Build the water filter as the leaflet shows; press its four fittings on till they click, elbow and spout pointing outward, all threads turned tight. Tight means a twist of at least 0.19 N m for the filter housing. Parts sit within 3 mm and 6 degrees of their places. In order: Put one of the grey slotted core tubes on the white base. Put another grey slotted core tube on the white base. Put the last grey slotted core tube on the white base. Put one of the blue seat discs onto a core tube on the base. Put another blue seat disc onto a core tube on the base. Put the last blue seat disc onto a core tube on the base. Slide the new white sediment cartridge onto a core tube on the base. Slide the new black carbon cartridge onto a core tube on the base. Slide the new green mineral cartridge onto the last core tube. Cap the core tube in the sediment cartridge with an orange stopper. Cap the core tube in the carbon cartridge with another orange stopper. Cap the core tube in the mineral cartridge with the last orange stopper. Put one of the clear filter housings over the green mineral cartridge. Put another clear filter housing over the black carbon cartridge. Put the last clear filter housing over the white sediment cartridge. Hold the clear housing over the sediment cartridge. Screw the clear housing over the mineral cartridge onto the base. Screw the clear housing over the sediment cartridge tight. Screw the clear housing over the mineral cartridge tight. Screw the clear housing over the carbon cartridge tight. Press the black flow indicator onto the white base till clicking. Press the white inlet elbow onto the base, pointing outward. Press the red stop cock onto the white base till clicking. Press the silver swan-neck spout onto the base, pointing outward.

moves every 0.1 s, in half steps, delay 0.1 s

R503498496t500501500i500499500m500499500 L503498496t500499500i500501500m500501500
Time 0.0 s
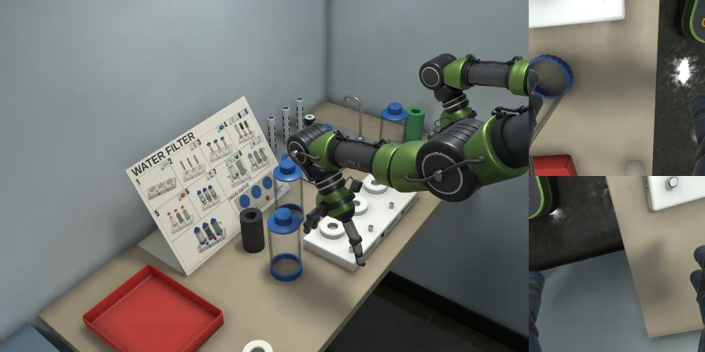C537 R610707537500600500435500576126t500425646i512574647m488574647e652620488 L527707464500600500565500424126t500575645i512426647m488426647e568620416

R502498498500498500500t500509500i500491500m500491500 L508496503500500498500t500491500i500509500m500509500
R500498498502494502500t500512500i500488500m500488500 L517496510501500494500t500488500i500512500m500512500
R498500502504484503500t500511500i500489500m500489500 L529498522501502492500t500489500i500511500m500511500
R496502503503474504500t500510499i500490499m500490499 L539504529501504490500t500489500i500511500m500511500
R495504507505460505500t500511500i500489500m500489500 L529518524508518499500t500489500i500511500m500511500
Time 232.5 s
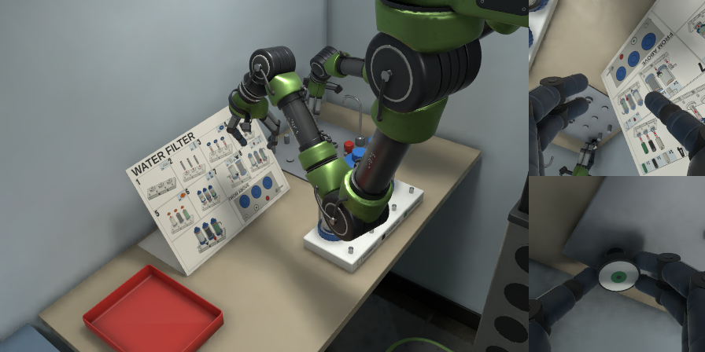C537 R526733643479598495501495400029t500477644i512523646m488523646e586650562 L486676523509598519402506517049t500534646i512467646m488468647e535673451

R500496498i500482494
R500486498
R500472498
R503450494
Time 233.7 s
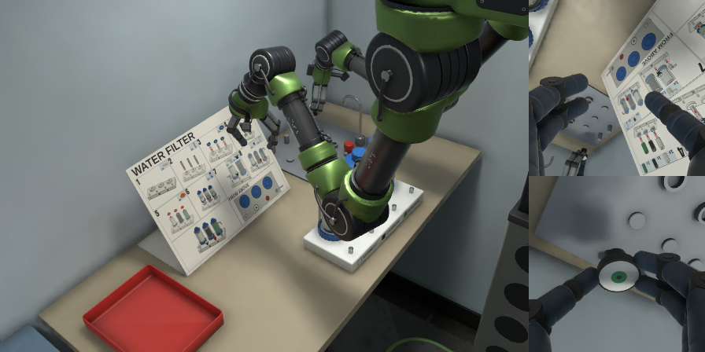C537 R529712624480598496502496400028t500477644i512523646m488522646e596666543 L486676523509598519402506517049t500534646i512467646m488468647e535673451

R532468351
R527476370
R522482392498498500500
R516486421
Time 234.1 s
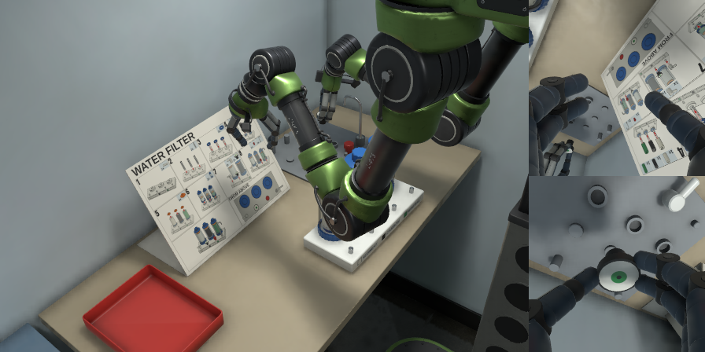C537 R534707601479598495503496400028t500477644i512522646m488522646e606674527 L486676523509598519402506517049t500534646i512467646m488468647e535673452

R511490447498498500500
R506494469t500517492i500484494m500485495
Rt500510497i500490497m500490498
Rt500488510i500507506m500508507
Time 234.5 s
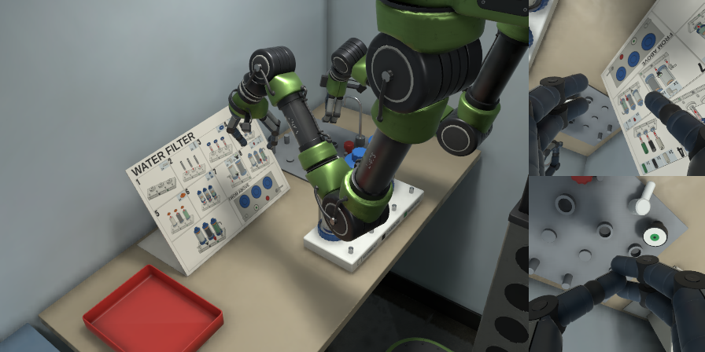C537 R535705591479598495504495400000t500499636i512504640m488505640e610676522 L486676523509598519402506517049t500534646i512467646m488468647e535673452

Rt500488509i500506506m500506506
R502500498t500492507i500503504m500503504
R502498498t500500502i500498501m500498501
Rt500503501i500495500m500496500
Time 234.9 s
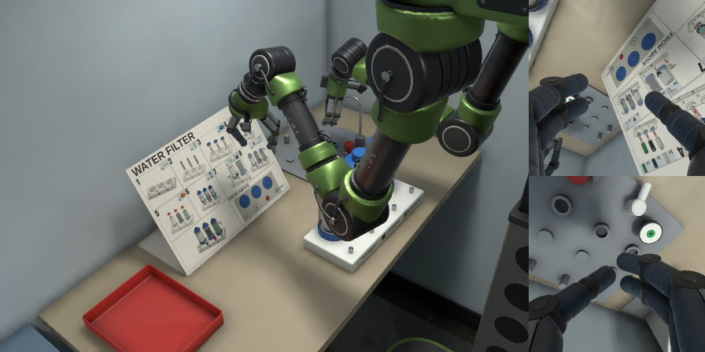C537 R536705590479598494504495400003t500489645i512509646m488510646e610676521 L486676523509598519402506517049t500534646i512467646m488468647e535673452

R500498498500502500500t500493500i500508500m500507500 L498496498
R498500500497512504500t500484500i500518500m500516500 L491492495
R494504501495526505500t500476500i500525500m500524500 L477482491500502500500
R487510504491548511500t500474500i500528500m500527500 L455466486500504500500
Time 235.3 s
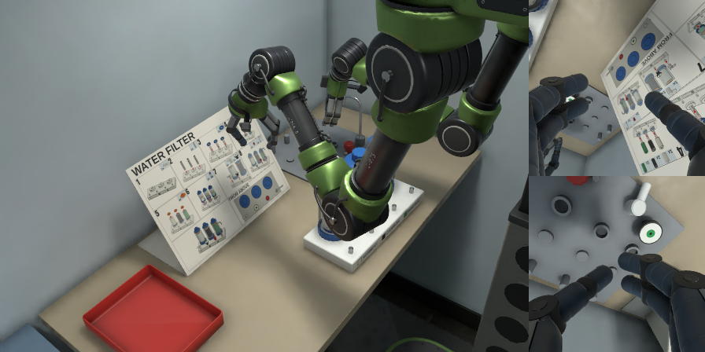C537 R536705590479598494503495400012t500484646i512513646m488514646e610676521 L485676523509598519402506517049t500534646i512467646m488468647e535673452

R481516506488570517500t500481500m500520500 L432448479500508500500
R477522507485592522500 L409432472500510500500
R473528509484610526500 L393420468500512500500
R471530508486620530500 L390416465500512500500
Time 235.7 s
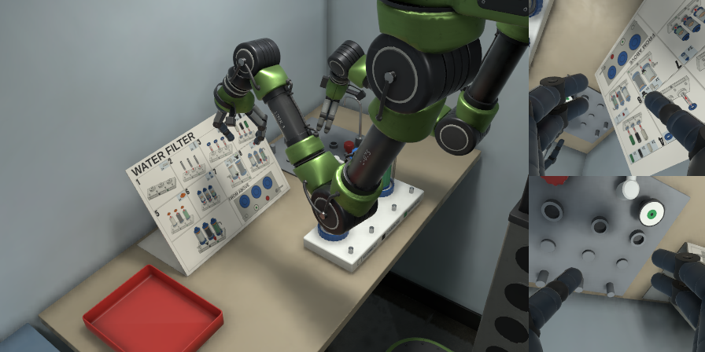C537 R533707591470595496472487405063t500459646i512539647m488539647e608675522 L476670521510598519402506520049t500534646i512467646m488468647e529670455

R473532509488624533500 L396420466500510500500
R473534507487624535500 L411432470500508502500
R475534505487624535500 L429444475500508502500
R477532503483624536500 L450458481
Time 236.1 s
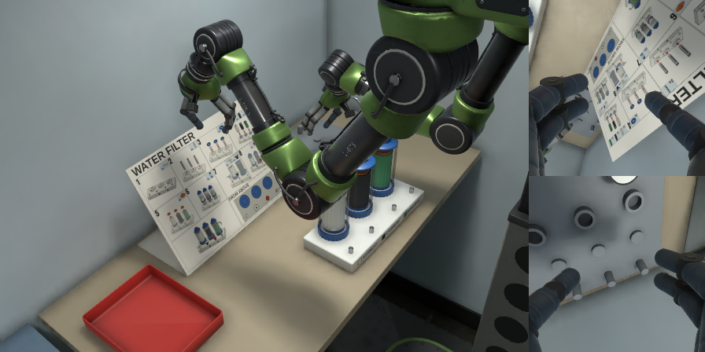C537 R528712592457589513424472441065t500458646i512541646m488541647e606675523 L460658516511598518404506526049t500534646i512467646m488468647e515663460

R482530502481624536500 L467472488
R484526498475624535500
R486524496472624531500 L494492497
R489518492466624528500
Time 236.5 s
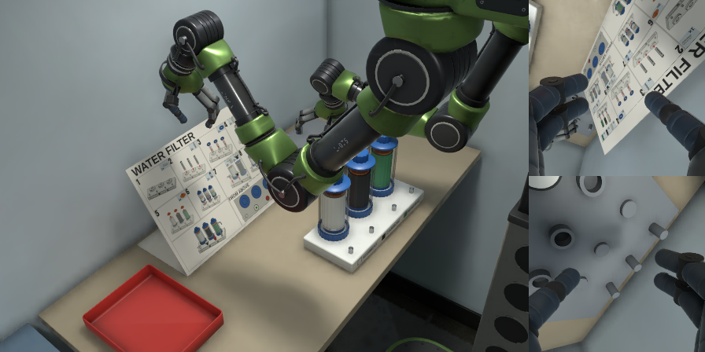C537 R524717593456583535412452502065t500458646i512541646m488541647e603674524 L453652514511598518404506528049t500534646i512467646m488468647e509660461

R493514491464624526500
R498510488463624523500
R500506486461622521500
R502502484461622519500
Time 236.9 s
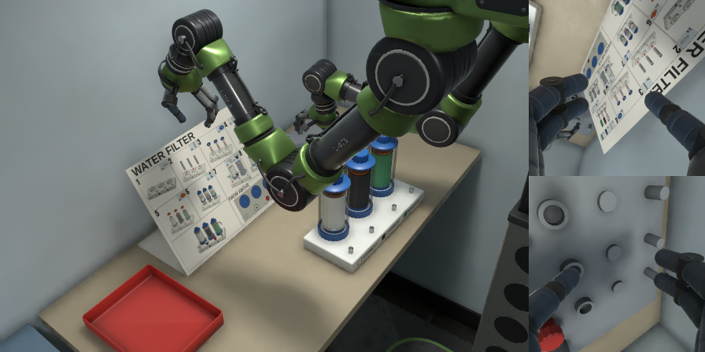C537 R522720592471584545443447562065t500458646i512541646m488541647e598672528 L452652514511598518404506528049t500534646i512467646m488468647e509660461

R504500482461624519500
R505500478463624517500
R507498475464626515500
R510498473464626513500
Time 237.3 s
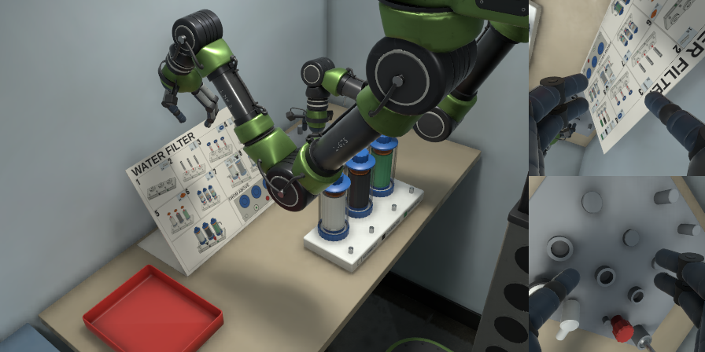C537 R523721590491591540501460592065t500458646i512541646m488541647e596670531 L453652514511598518404506528049t500534646i512467646m488468647e509660461

R514498472466626514500
R514500470468626512500
R516500468470626512500
R519502464472628511500
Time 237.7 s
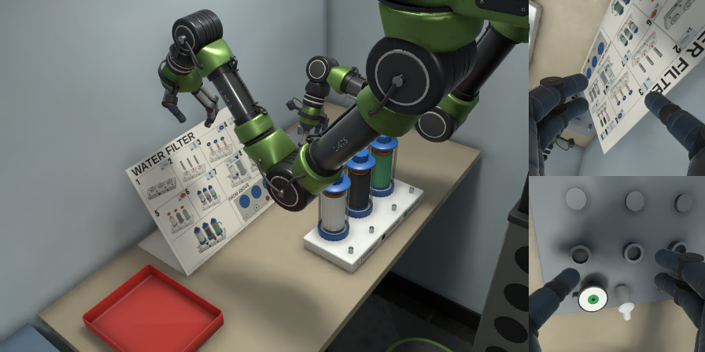C537 R524721586506597524562478575065t500458646i512541646m488541647e598671531 L453652514511598518404506528049t500534646i512467646m488468647e509660461

R521502464474626511500
R521504464476622511500
R521504466480612512500
R518504470485598510500
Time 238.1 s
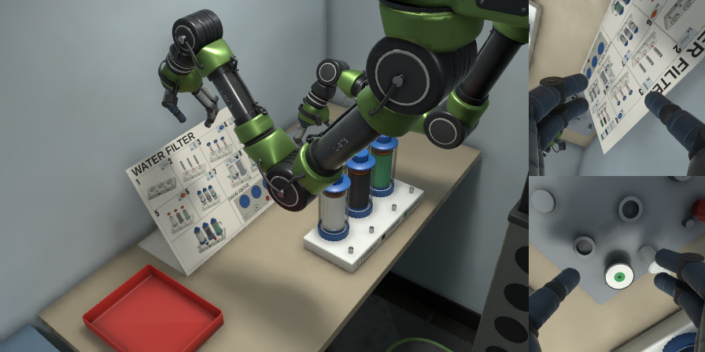C537 R527721580510599503597489521065t500458646i512541646m488541647e604674526 L453652514511598518404506528049t500534646i512467646m488468647e509660461

R515504476487578508500
R511504481491558507500
R508502489493538505500
R505502493
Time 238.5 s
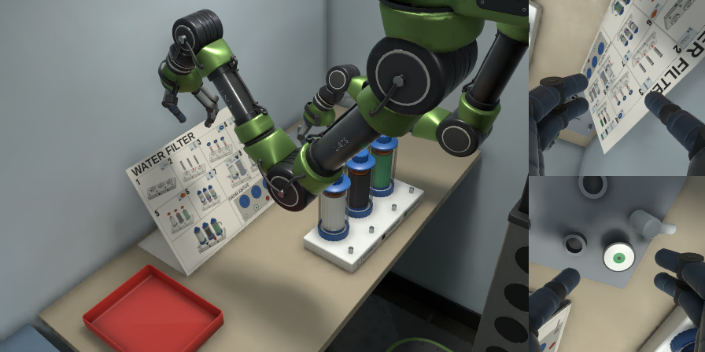C537 R530722576504600492597494475065t500458646i512541646m488541647e610676521 L453652514511598518404506528049t500534646i512467646m488468647e509660461

hold
hold
hold
hold
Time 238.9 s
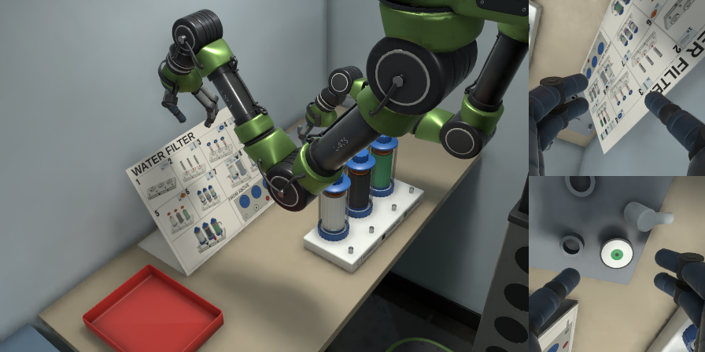C537 R530723575502599490594495466065t500458646i512541646m488541647e612676520 L453652514511598518404506528049t500534646i512467646m488468647e509660461

hold
hold
hold
R504500501
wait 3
R502512498500502500500t500502500i500498500m500498500
R502526498t500505500i500495500m500495500
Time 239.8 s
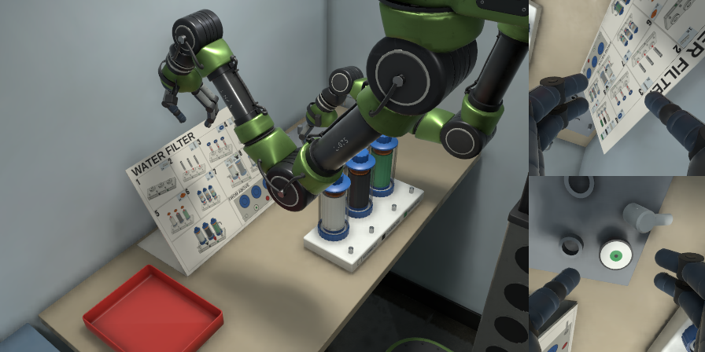C537 R530723575502599490594495466065t500458646i512541646m488541647e612676520 L453652514511598518404506528049t500534646i512467646m488468647e509660461

R503542496
R500548498t500505500i500495500m500495500
R500544498502500500500t500505500i500495500m500495500
R500532498t500505500i500495500m500495500
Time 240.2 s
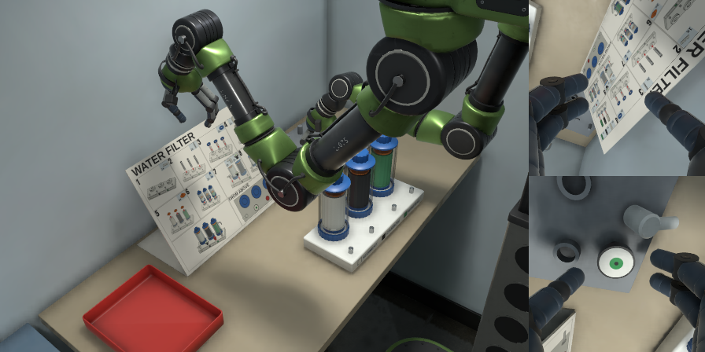C537 R530728575502599489594494465056t500463646i512536647m488536647e612676519 L453652514511598518404506528049t500534646i512467646m488468647e509660461

R502520498t500505500i500495500m500495500
Rt500505500i500495500m500495500
Rt500505500i500495500m500495500
Rt500506500i500495500m500495500
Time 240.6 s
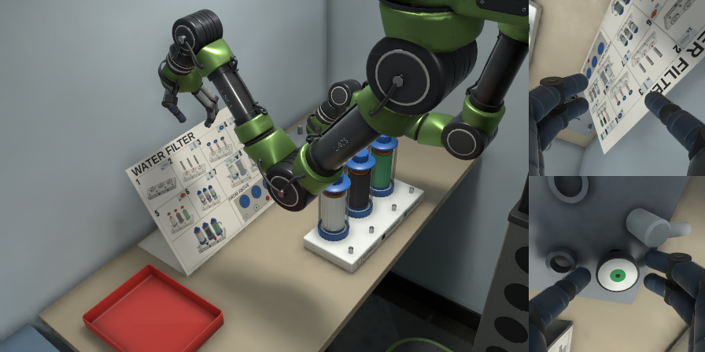C537 R530733575502599490594495466045t500469646i512531647m488531647e612676519 L453652514511598518404506528049t500534646i512467646m488468647e509660461

Rt500506500i500495500m500495500
Rt500506500i500495500m500495500
Rt500506500i500495500m500495500
Rt500501500i500499500m500499500
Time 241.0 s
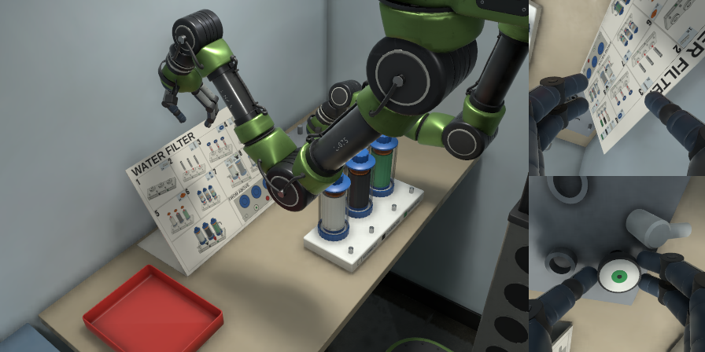C537 R530733575502600490594495465032t500476646i512525647m488525647e613676519 L453652514511598518404506528049t500534646i512467646m488468647e509660461

Rt500512495i500491497m500491497
Rt500524490i500482494m500482494
Rt500531484i500475490m500475490
hold
Rt500529486i500475490m500474490
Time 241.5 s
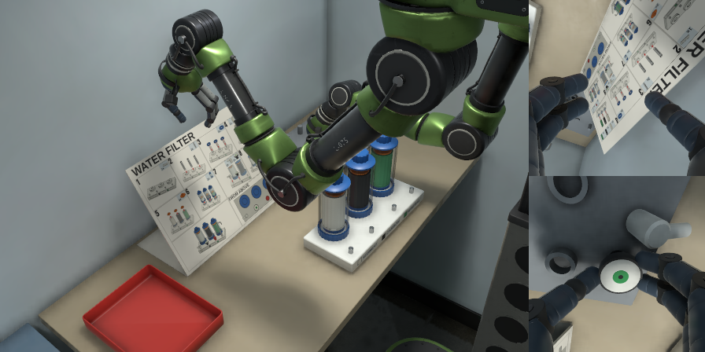C537 R530733575502600490594495465028t500479645i512524646m488524646e613676519 L453652514511598518404506528049t500534646i512467646m488468647e509660461

hold
R500496500t500528487i500474490
R500486500
R502474500
R502452498
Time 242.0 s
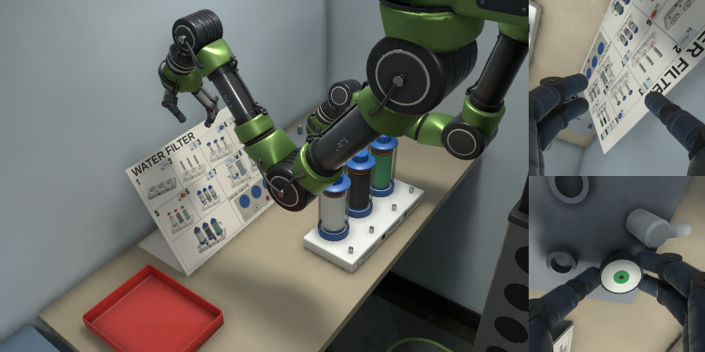C537 R530732575502600490594495465028t500479644i512524646m488524646e612676519 L453652514511598518404506528049t500534646i512467646m488468647e509660461

R506434497500494500500
R520418488500470500500
R535412478500442500500
R546412470500420500500
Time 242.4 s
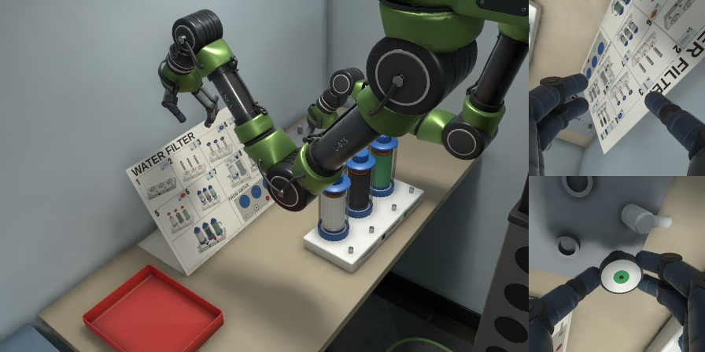C537 R532722574503600491596495472028t500479644i512524646m488524646e612676519 L453652514511598518404506528049t500534646i512467646m488468647e509660461

R551416466498410500500
R548426470498416500500
R542440475498428500500
R533456482498446500500
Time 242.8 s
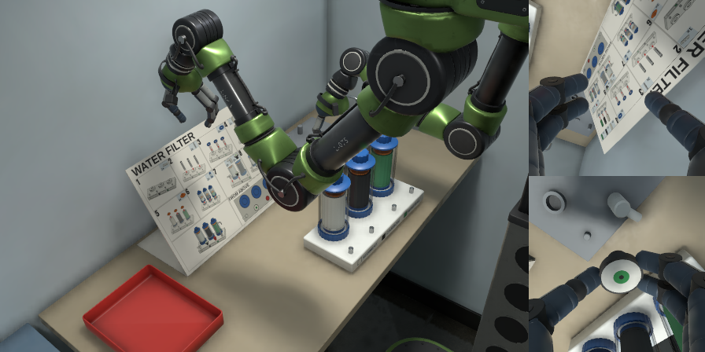C537 R539709570506600493599495516028t500479644i512524646m488524646e614676519 L453652514511598518404506528049t500534646i512467646m488468647e509660461

R522470487498462500500
R513482492
R506490497500490500500
R504496499
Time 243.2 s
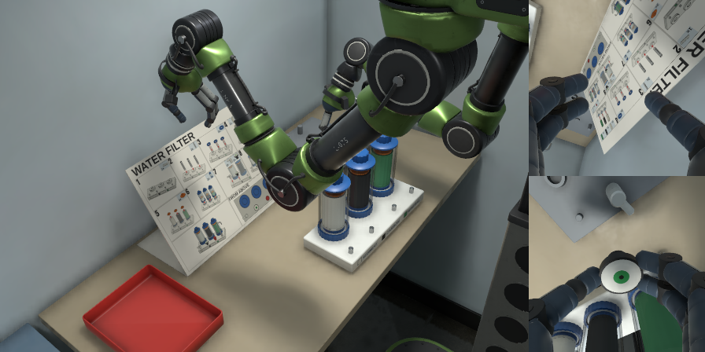C537 R542705568507600494593495536028t500479644i512524646m488524646e613676520 L453652514511598518404506528049t500534646i512467646m488468647e509660461

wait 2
L502498498
R502490498e497490504 L502490498e498490500
R502476498e497476504 L502474498e498476500
R500456498e496460503 L502454498e496458501
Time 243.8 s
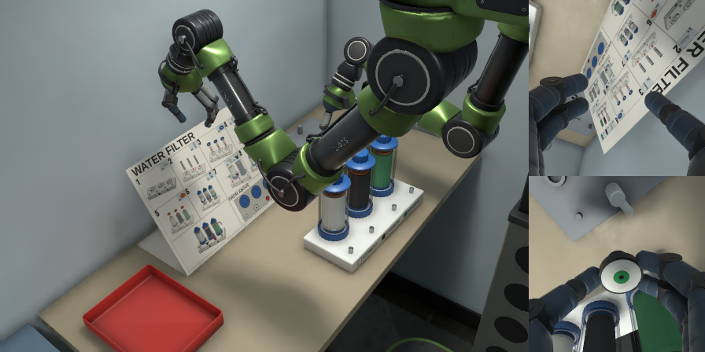C537 R543705568508600494593495537028t500479644i512524646m488524646e613676520 L453652514511598518404506528049t500534646i512467646m488468647e509659461

R500438498e495448505 L502438498e494444503
R502430498e493442505 L502430498e493438505
R502434498e495440505 L502434498e496438503
R502438498e496440503 L502438498e498440502
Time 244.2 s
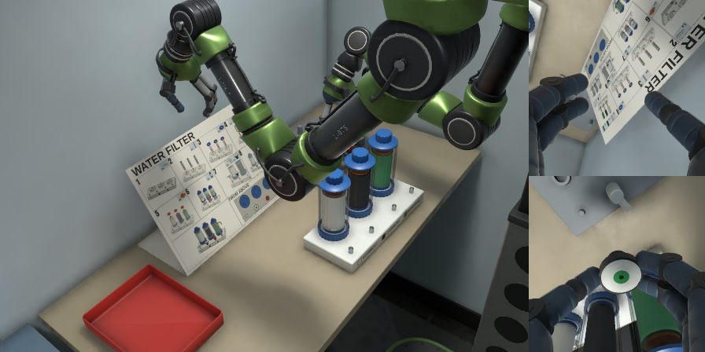C537 R542696568508600494593495537028t500479644i512524646m488524646e613669521 L453644514511598518404506528049t500534646i512467646m488468647e508652462

R502442498t500527488e497442504 L502442498e498442500
R502444498e497442504 L502442498e498442500
R502444498e498442502 L502444498e498442500
R502452498e500442500 L502450498e503446496
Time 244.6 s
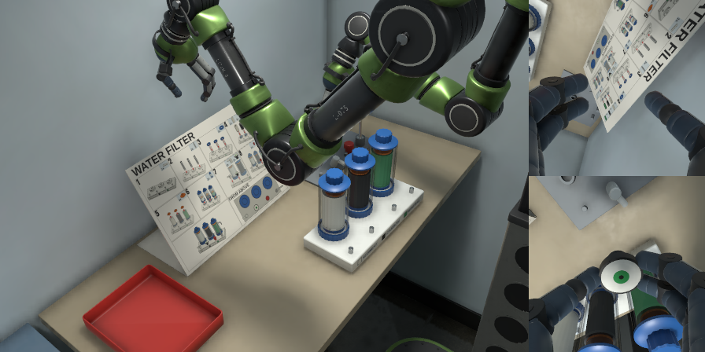C537 R543687568508600494593495537028t500479644i512524646m488524646e613660521 L453635514511598518404506528049t500534646i512467646m488468647e508643462

R500466500e500454500 L502466498e505458495
hold
hold
R502496498
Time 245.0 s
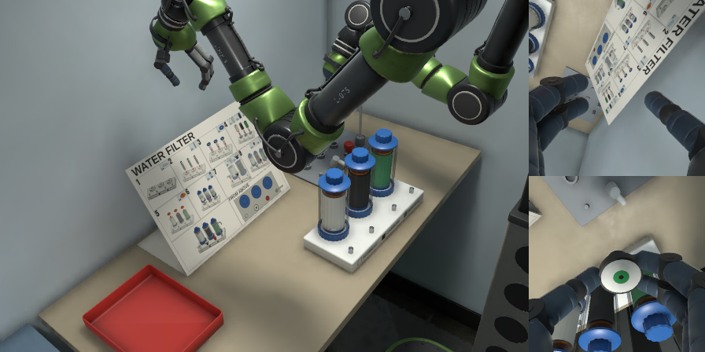C537 R542681568508600494593495537028t500479644i512524646m488524646e613653520 L453628514511598518404506528049t500534646i512467646m488468647e509636461

hold
hold
hold
R502498498 B500502500
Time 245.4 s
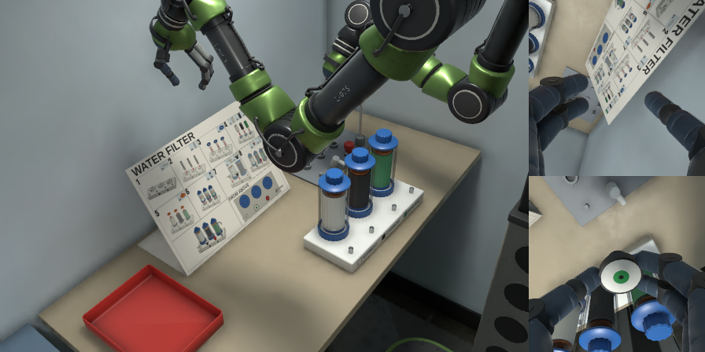C537 R542681568508600494593495537028t500479644i512524646m488524646e613653520 L453628514511598518404506528049t500534646i512467646m488468647e509636461

B500510500
L500498498 B499523500
Ri500474489m500473489 B498537500
B498548500
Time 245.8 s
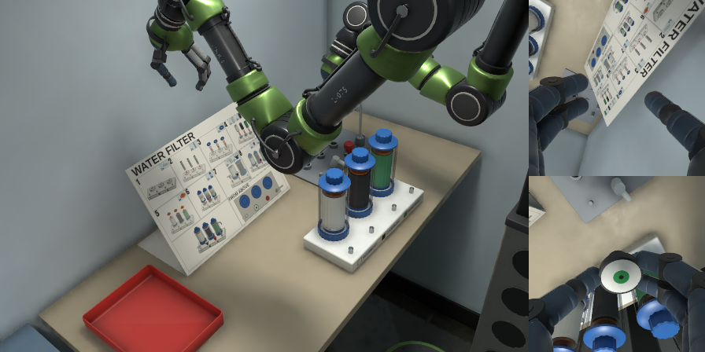C537 R540681565507600493593496537028t500479644i512524646m488524646e610653517 L450628511511598517404505528049t500534646i512467646m488468647e506636458

L492500485502500498500 B498555501
L495500489 B498558501
B497556500
B498550500
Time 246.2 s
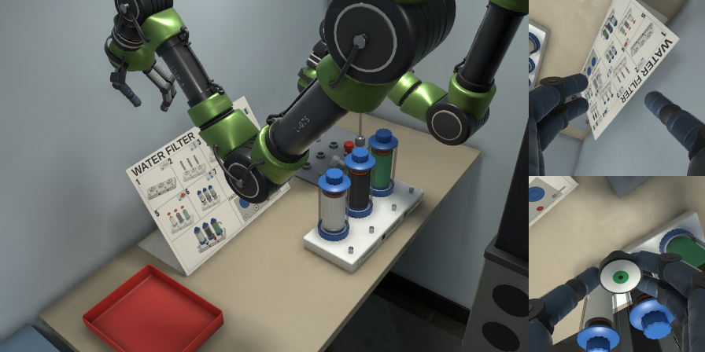C537 R523681545508600494593495537028t500479644i512524646m488524646e596653500 L433628490512598518404506528049t500534646i512467646m488468647e492636441

B498540500
B499528500
B499514500
hold
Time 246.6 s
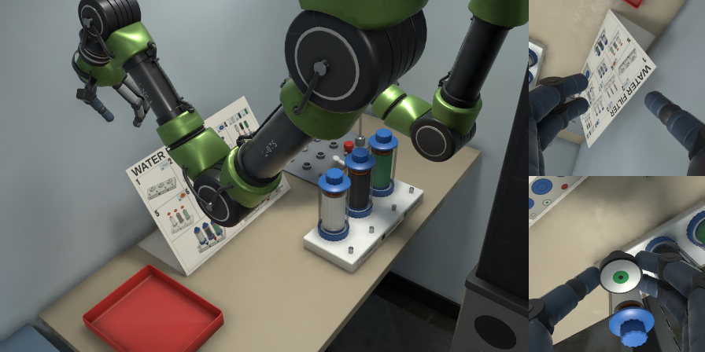C537 R514681533508600494593495537028t500479644i512524646m488524646e585653487 L424628478512598518404506528049t500534646i512467646m488468647e481636428

hold
hold
hold
hold
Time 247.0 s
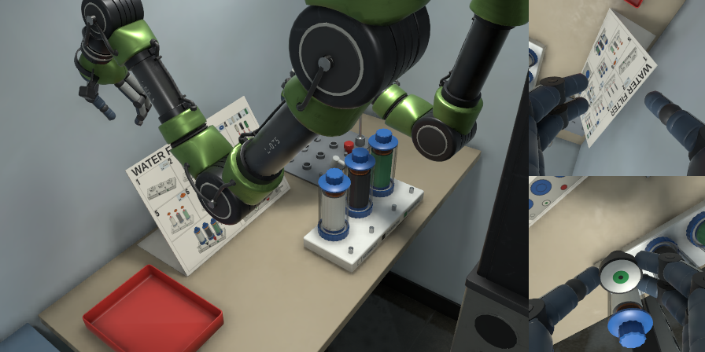C537 R515681534507600494593495537028t500479644i512524646m488524646e585652486 L425628480511598518404506528049t500534646i512467646m488468647e480636427

hold
hold
hold
hold
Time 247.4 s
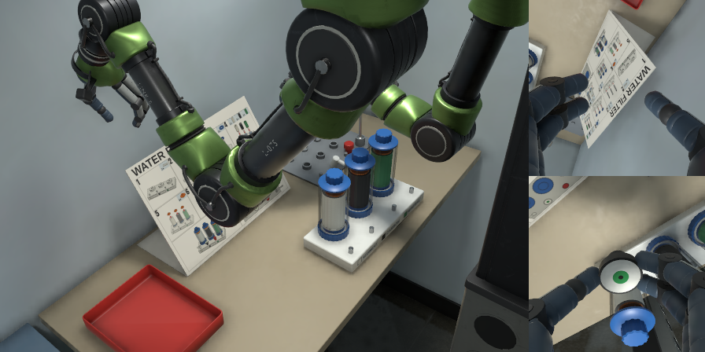C537 R514681533508600494593495537028t500479644i512524646m488524646e585652486 L424628479511598518404506528049t500534646i512467646m488468647e480636427

R513494492502496500500
R527488479506490501500
R552478456512476504500
R577470433518464504500
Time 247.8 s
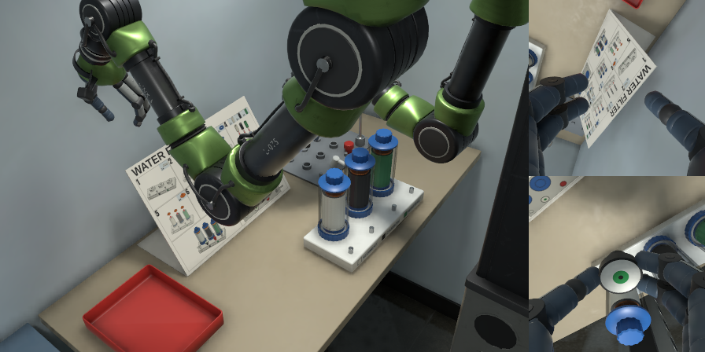C537 R516680532508600496592495539028t500479644i512524646m488524646e586653485 L424628479511598518404506528049t500534646i512467646m488468647e480636427

R605472409524448505500
R623478391530432504500
R633498380532416500500
R631518376534402498500
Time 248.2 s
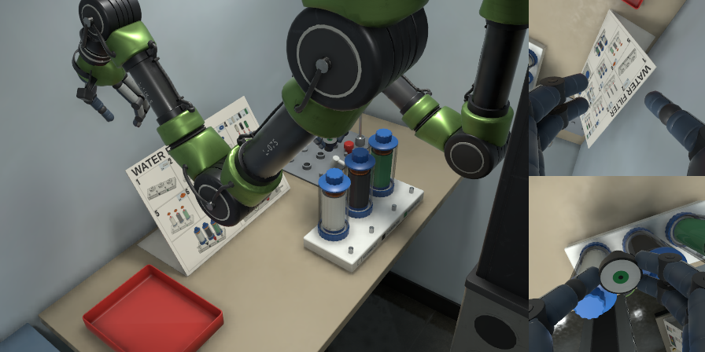C537 R531676519504599511577490562028t500479644i512524646m488524646e599654472 L424628479512598518404506528049t500534646i512467646m488468647e480636427

R620548387533388496500
R606572401529378492500
R585594422526372489500
R568606440522368487500t500527489
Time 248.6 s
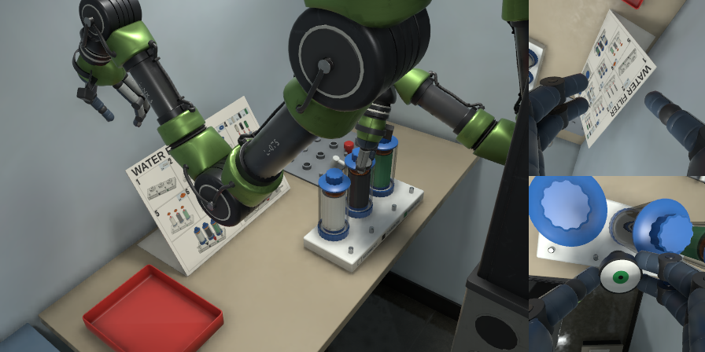C537 R549684502494596528530474592028t500479644i512524646m488524646e623649454 L424628479511598518404506528049t500534646i512467646m488468647e480636427

R552612458518368486500
R540610471516366484500
R531602482514366482500
R521592491513366479500
